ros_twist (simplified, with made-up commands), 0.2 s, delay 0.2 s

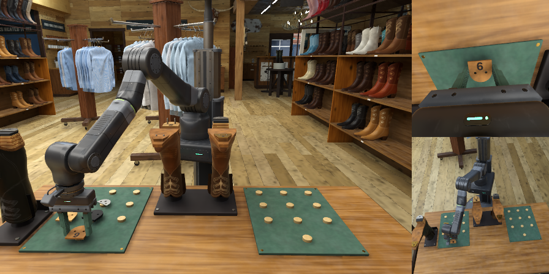R 734 -117 737, 0 0 -100, 26 -97 0, 53. Base. Camera 1266 435 1209, -92 -29 -28, -30 95 -1

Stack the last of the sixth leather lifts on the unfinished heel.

twist: {linear: {x: -0.122, y: 0.051, z: 0.193}, angular: {x: 0.00, y: 0.00, z: 0.00}}
gripper: {position: 0.043}
cmd_vel: {linear: {x: 0.000, y: 0.000}, angular: {z: 0.00}}
